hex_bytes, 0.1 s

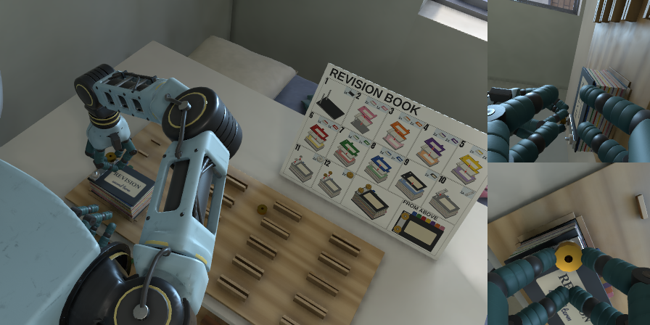R -218 807 655, 0 100 0, 83 0 56, 17, tips 18 -16 130, 19 17 131, -19 6 128, -19 -6 128. L -212 792 491, 53 10 85, 10 98 -18, 17, tips 19 17 131, 19 -16 131, -19 -16 131, -19 16 131. Base. Camera 897, 7 77 64, 100 -9 0

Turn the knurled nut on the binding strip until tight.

800800800800800800FC0800800800800800800800800800800800800800800800800800800D93800800800800800800800800800800800800800800800
